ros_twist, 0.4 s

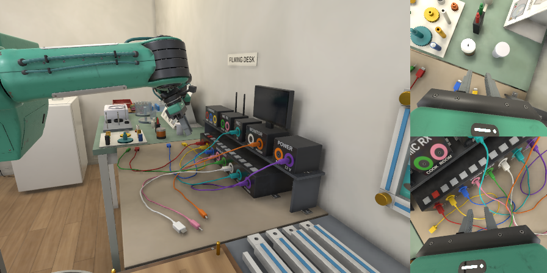R 624 75 142, 40 -16 -90, -40 -92 -1, 27. L 647 386 140, -9 42 -91, 98 19 0, 31. Camera 360 -805 400, 34 89 -29, 94 -35 1

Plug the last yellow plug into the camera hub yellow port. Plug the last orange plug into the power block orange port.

right_twist: {linear: {x: -0.037, y: -0.232, z: 0.003}, angular: {x: 0.00, y: 0.00, z: -0.63}}
right_gripper: {position: 0.027}
left_twist: {linear: {x: 0.032, y: -0.159, z: -0.141}, angular: {x: 0.00, y: 0.00, z: 0.00}}
left_gripper: {position: 0.031}
